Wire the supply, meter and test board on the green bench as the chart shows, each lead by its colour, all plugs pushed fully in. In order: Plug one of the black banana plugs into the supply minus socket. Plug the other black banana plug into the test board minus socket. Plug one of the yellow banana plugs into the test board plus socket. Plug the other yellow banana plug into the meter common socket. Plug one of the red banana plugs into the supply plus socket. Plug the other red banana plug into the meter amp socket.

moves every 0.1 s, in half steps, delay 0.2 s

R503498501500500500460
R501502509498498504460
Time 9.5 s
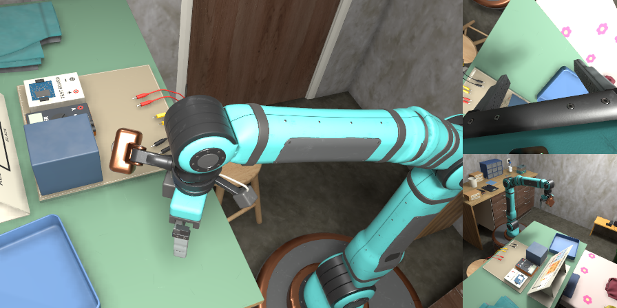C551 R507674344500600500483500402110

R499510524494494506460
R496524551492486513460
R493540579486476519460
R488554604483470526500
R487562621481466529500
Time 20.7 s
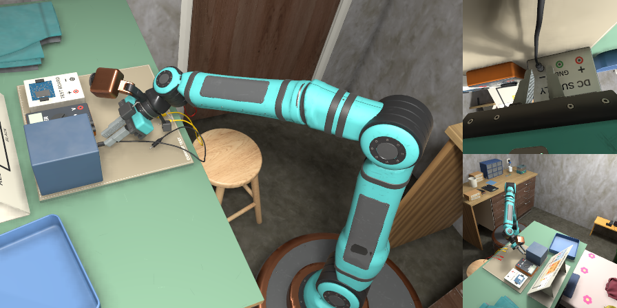C551 R453735440428562468541500409022

R644478536507468488500
R638490533507468488500
R612504527505474489500
R573518516504482492500
R536524507
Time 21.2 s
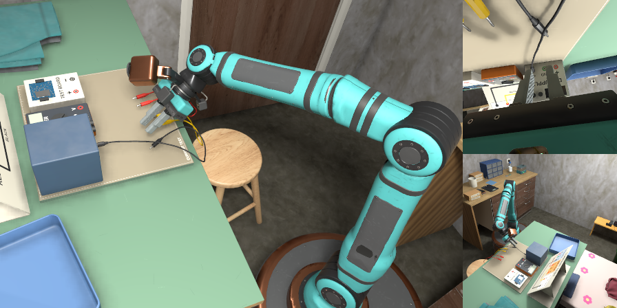C551 R481729448440568457559501419022

R514518500
hold
hold
hold
hold
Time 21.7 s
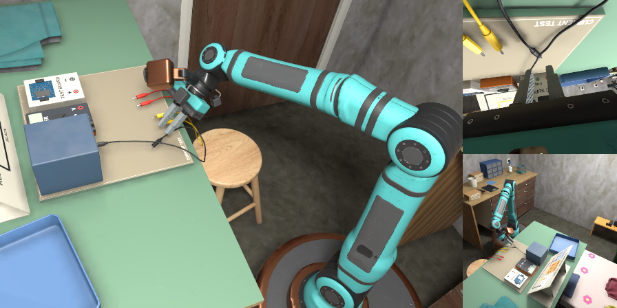C551 R488733449445570455563500423022

R498506501500488500500
R497514502500476500500
R493526504498466501500
R493534504497464499500
R494536502498468501500
R494538499500476500500
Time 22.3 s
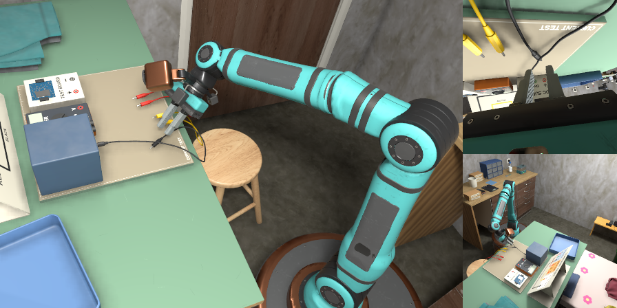C551 R487736450451570448573500431022

R494532494500486500500
R493524490
R493514486
R492508484
R492502484
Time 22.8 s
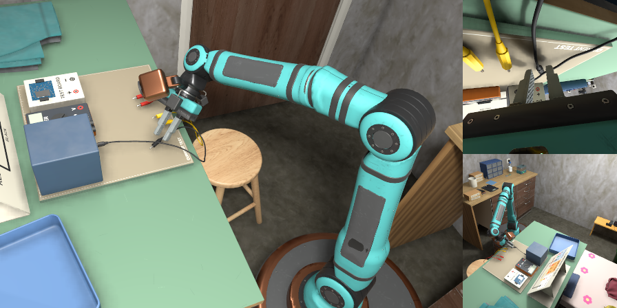C551 R485743450458570441581500442022

R493500486
R495498489
R497498492
hold
hold
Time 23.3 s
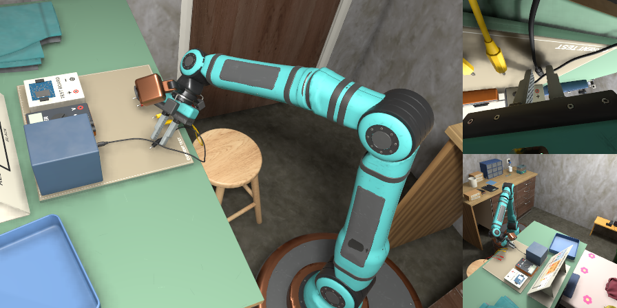C551 R484744447458570441581500442022

hold
hold
R502498499500498500478
hold
hold
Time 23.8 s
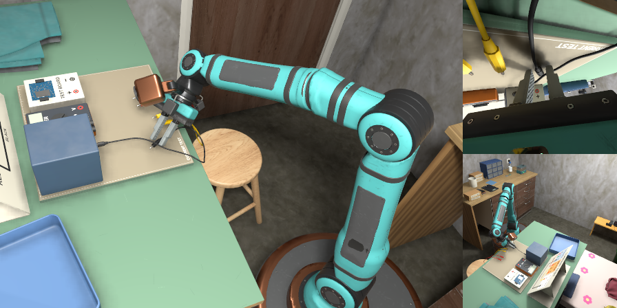C551 R483744447459570441581500442018

hold
R501498497
hold
hold
hold
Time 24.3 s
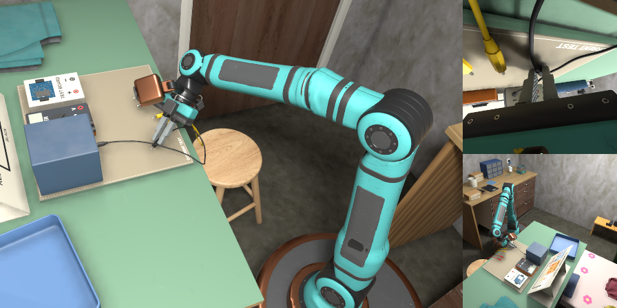C551 R483744447459570441582500443010

R503492501
R506486506500502500500
R508474516498506497500
R506462527493512490500
R489452545481530472500
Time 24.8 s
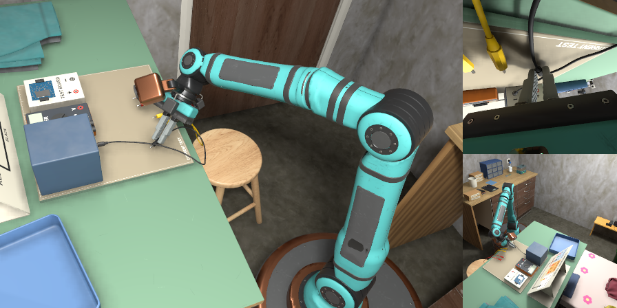C551 R484743448459570441581499442010

R468446557470550455500
R447454562460566440500
R433464559458572434500
R423474554458574434500
R416480551458574434500
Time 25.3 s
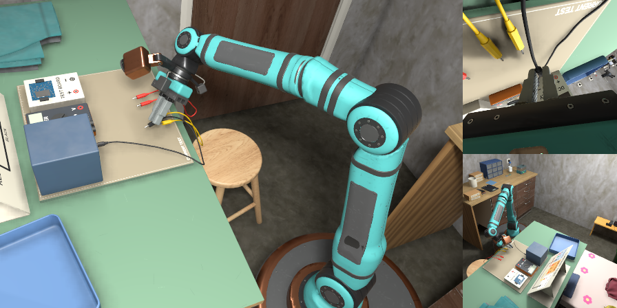C551 R477734459461570441551463423010

R414480551458576434500
R412480552458576434500
R410480553460576433500
R409480554460574433500
R409482554460574433500
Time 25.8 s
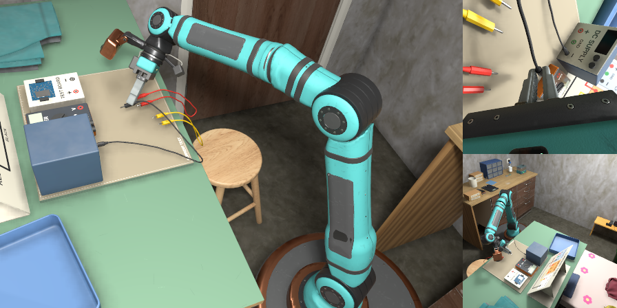C551 R459730471463571440481431430010

R407482555462576432500
R407480555462576432500
R407480555462576432500
R409480554462576432500
R409482554462576432500
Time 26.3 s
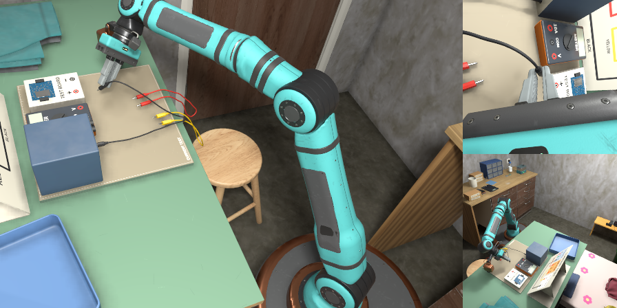C551 R439727483466572439421443477010

R407488552463576431500
R411498550464574432500
R428516541471560445500
R451528528479542461500
R476528514488524479500
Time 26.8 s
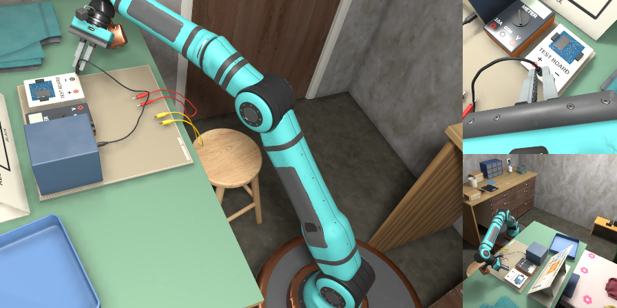C551 R420726494469573439407489535010

R491518504
R497508499
hold
hold
hold
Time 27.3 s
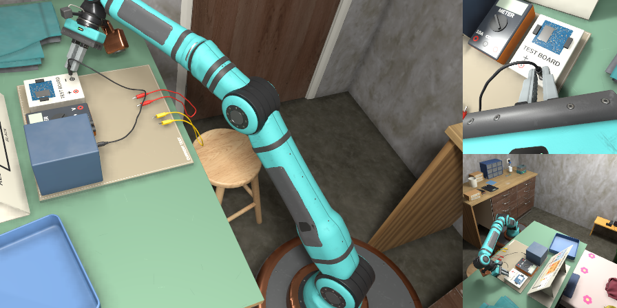C551 R416730496469572438411500545010

hold
hold
hold
hold
R503496498
R504496499
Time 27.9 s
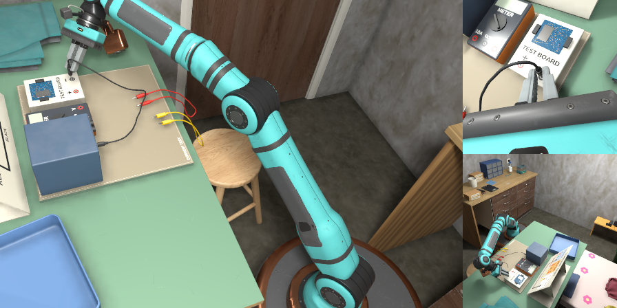C551 R416730496469572438410500545010

R506496498
hold
R503500498
R502504499
R502508499
R502510499
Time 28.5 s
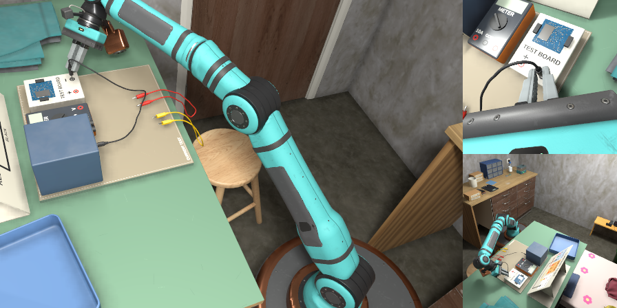C551 R417730496469572438410500545010

R503510498
R502510496
R501512497
R501514497
R501516497
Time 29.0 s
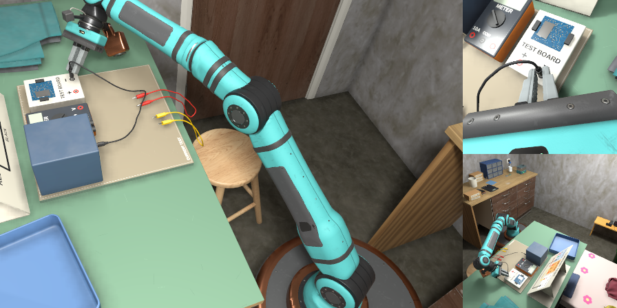C551 R417733496469572438411499545010

R502516499
R501520497
R501522497
R501520497
R502498499502500499500
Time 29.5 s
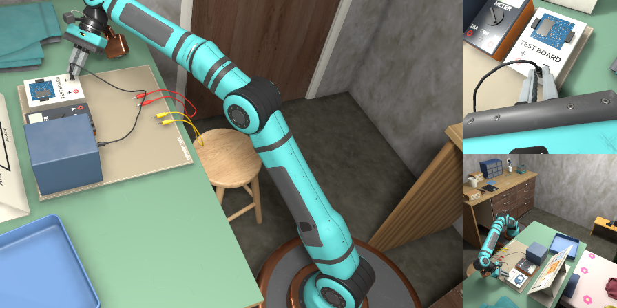C551 R417735496468571437411500545010

hold
hold
hold
hold
hold
R503494498502500499500
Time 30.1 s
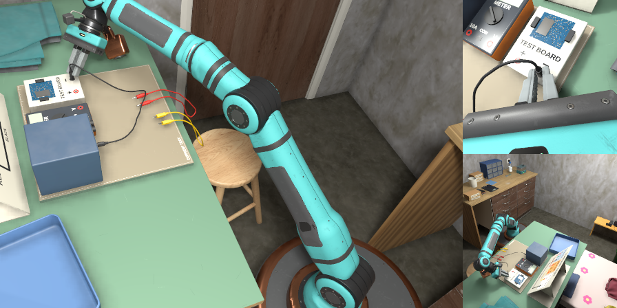C551 R417735496469572438410500545010

R503492498
hold
hold
R503492498500500500512
hold
hold
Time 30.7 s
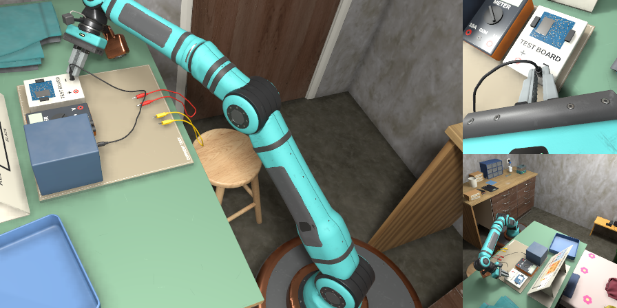C551 R417735496469572438410500545018

hold
hold
R504492502
R507484507
R514472517
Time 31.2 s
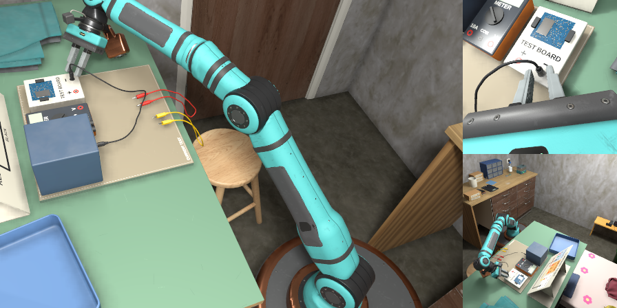C551 R417734496469572438410500545022

R526462524502502499500
R558452522504510495500
R592448511507518493500
R615460485511526491500
R623478464512530489500
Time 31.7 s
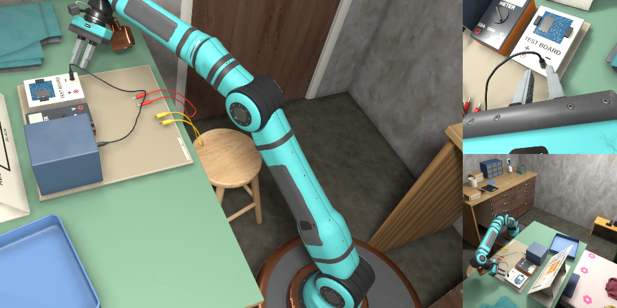C551 R425727501468574440413501548022

R624498444513532487500
R628508436513532487500
R633508433511532488500
R636508431512532489500
R635508432512532489500
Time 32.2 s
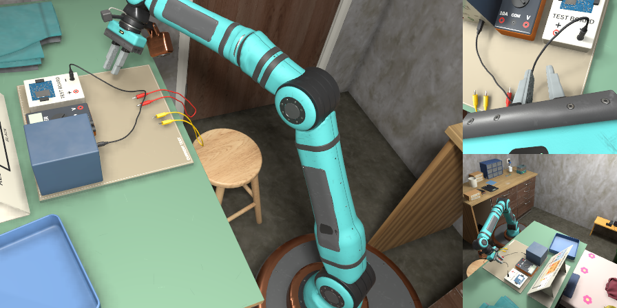C551 R451726491462580454426503567022

R636508431513532491500
R630512435512532492500
R619518440510530493500
R590526454507522496500
R557530469505514497500
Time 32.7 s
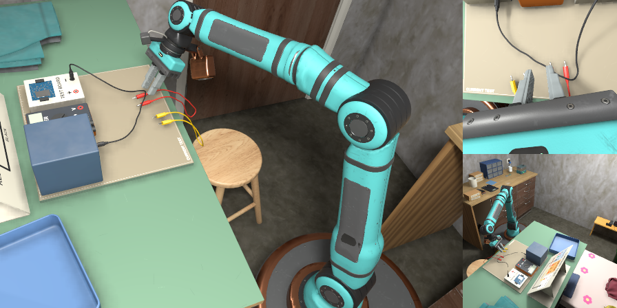C551 R478729478457585470444501583022

R528526484
hold
hold
hold
R499518498498494501500
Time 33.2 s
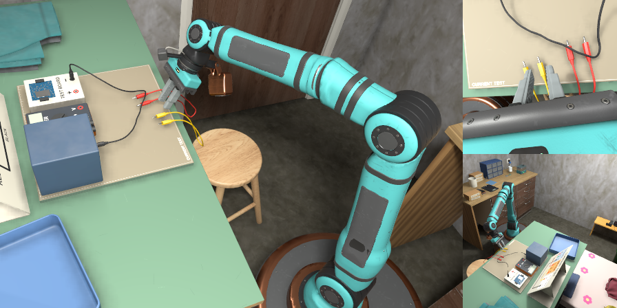C551 R485734474457587475449500586022

R496538498498488504500
R495552496496486505500
R495548496498490504500
R497534495
R498524497
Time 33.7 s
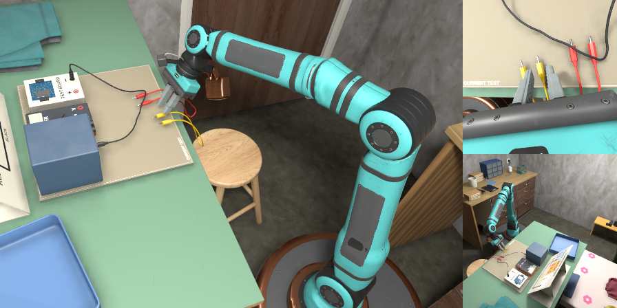C551 R484741474457585470444500583022

R499514496
hold
R501500497
hold
R502498499500500500478
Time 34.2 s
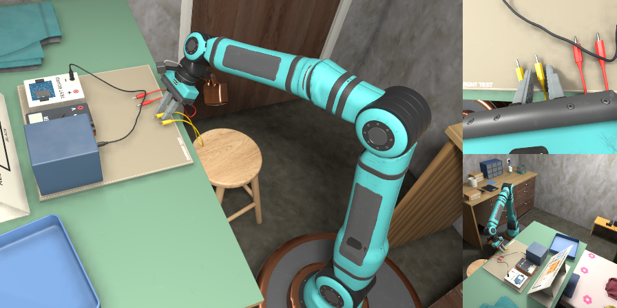C551 R484745473457585470443500582022

hold
hold
R501496497
hold
hold
hold
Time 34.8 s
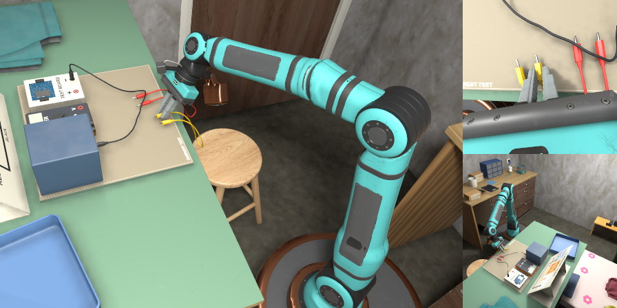C551 R484745473457585470443500582010

hold
hold
R502490499
R503482501503498501500
R502460499509494503500
R497442495521484506500
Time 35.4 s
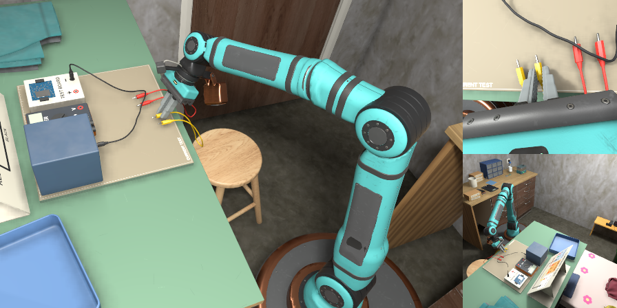C551 R484744473457585470443500582010

R477434487543466510500
R452438479567446513500
R427452477582430515500
R410464481585422513500
R397472490584420511500
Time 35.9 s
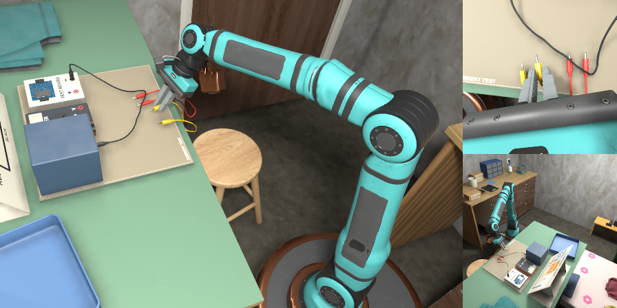C551 R479734472457589483428477565010

R386476499583418509500
R379476506585420508500
R375476514588422509500
R372476525592426508500
R372476532596432510500
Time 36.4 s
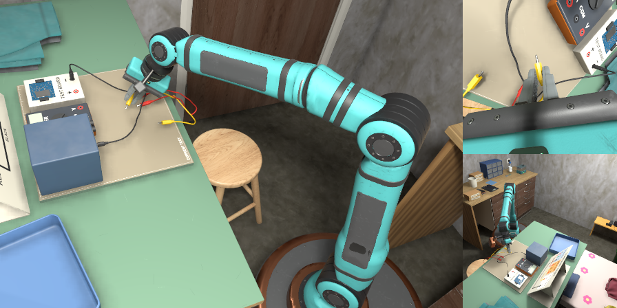C551 R457728471452587512412453492010

R381480541599442511500
R389484543597454512500
R410492538583466509500
R431500529566476509500
R451510523549484508500
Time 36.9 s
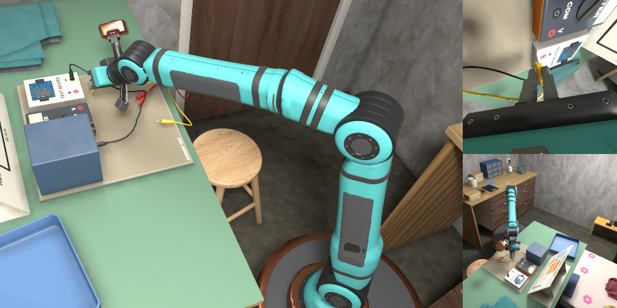C551 R432725479437566541432478431010

R465522516536490507500
R476528511525494505500
R486524504516496502500
R495516503
R500508500
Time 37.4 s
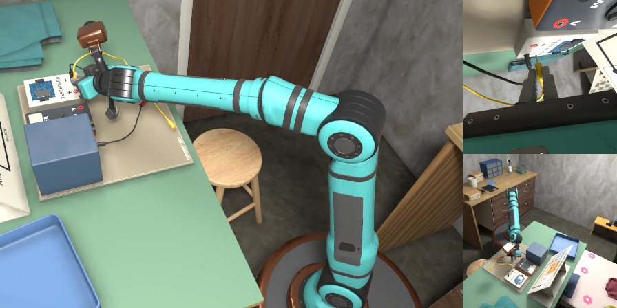C551 R422728483429548552440498420010

hold
hold
hold
hold
hold
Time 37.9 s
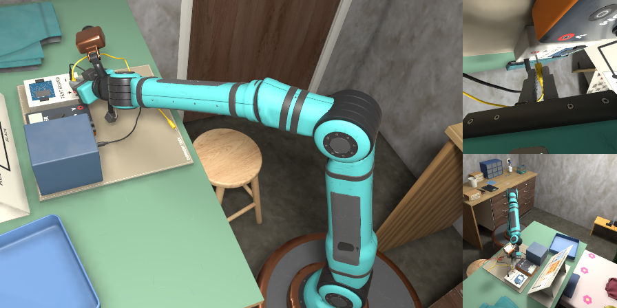C551 R422730483429547553440500420010

hold
hold
hold
hold
R502498499
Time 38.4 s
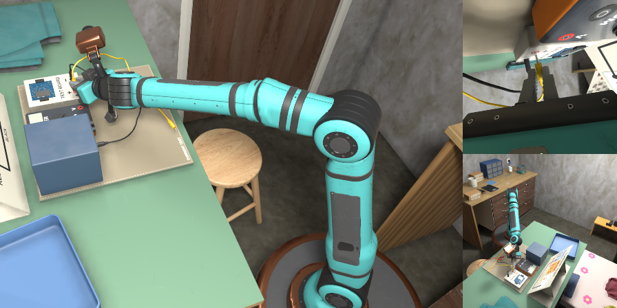C551 R422730483429547553440500420010

R503502501
R503506501
R502508499
R502508499
R501510497
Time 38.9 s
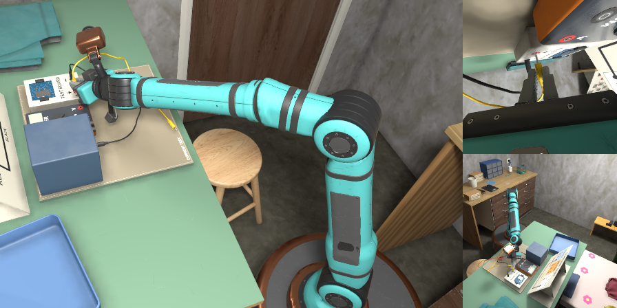C551 R422731484429547553440500420010

R501514497
R501518497
R501522497
R502528499
R500498500499500498500
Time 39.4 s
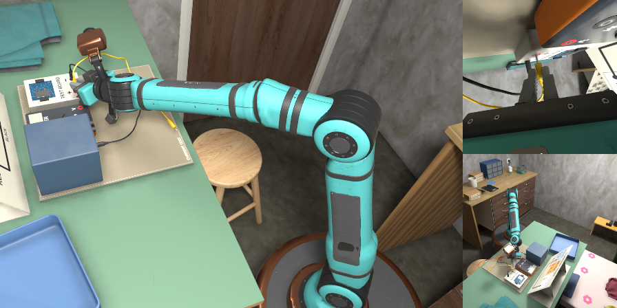C551 R422731483429545553440500420010

hold
hold
hold
hold
hold
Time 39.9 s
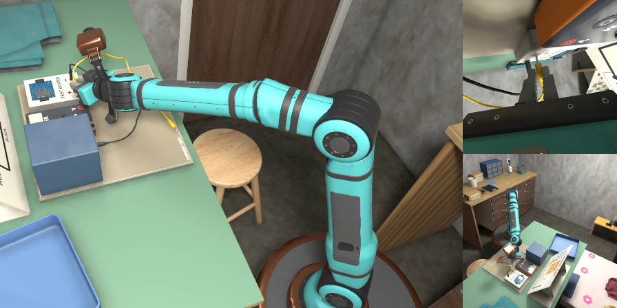C551 R422731484429546553440500420010

R502494496499500498500
R502492496
hold
hold
R502494499
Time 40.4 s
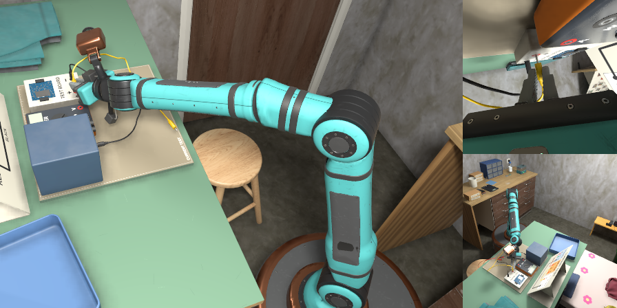C551 R422731483429547553440500420010

hold
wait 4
R502500499
R502502499
R502504499
R501504497
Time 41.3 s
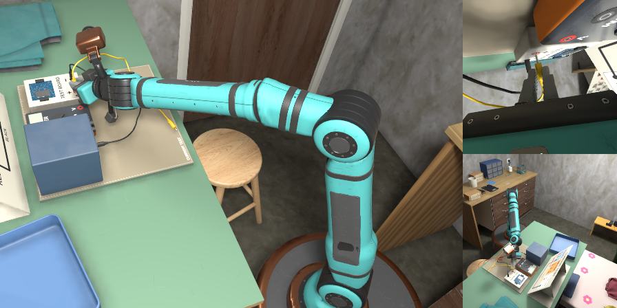C551 R422731484429547553440500420010

R502504496
R501506497
hold
R502504499
R502504496
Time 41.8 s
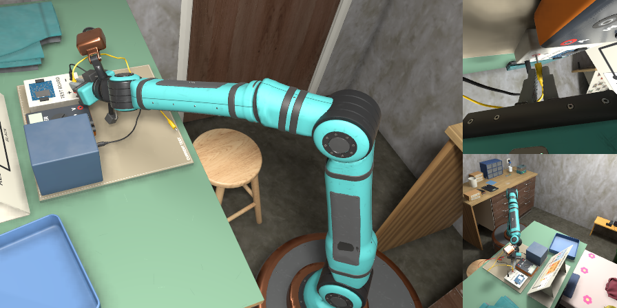C551 R422731484429546553440500420010

R501504497
hold
hold
R499504498
R500504500
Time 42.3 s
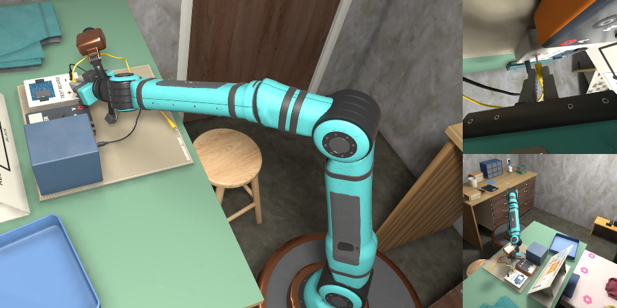C551 R422731484429546553440500420010

R503504501
R505504497
R504502495
hold
R502502496500500500500
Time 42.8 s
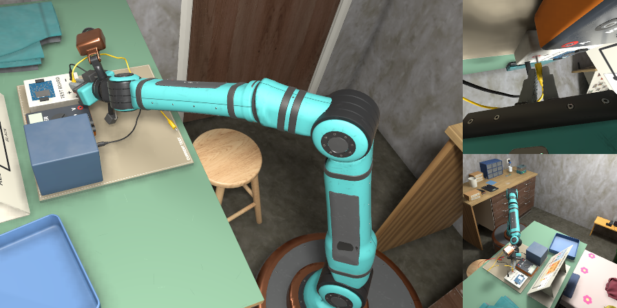C551 R422732484429546553440500420010

R502504496501500502500
R501506497
R501506497501500502500
R501506497501500502500
R501508497502500503500
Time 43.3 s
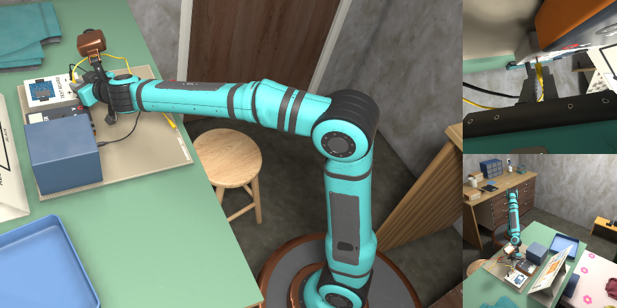C551 R422732484428545554440500420010

R500508500
R500506500
R500508500
R500508500502502499500
R500510500
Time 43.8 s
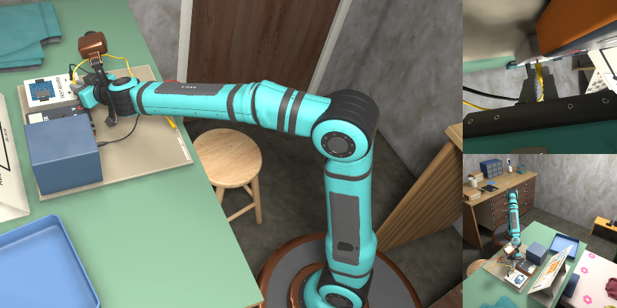C551 R422733484428543554440500420010

R500510500
R500510500500500500500
R500512500
R500512500501500502500
hold
